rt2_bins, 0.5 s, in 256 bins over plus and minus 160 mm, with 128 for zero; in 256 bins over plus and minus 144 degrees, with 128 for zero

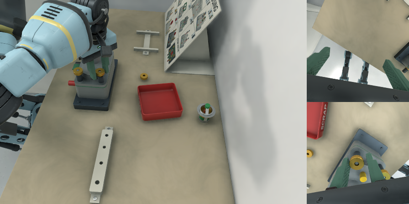R 407 -343 130, 1 0 -100, -92 -39 0, 34. L 471 82 233, 0 0 -100, 0 -100 0, 110. Base. Camera 338 -942 661, 26 61 -75, 94 -33 5

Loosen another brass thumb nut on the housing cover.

0 128 129 128 128 128 110 177 128 128 128 128 128 128 0 128 128 128
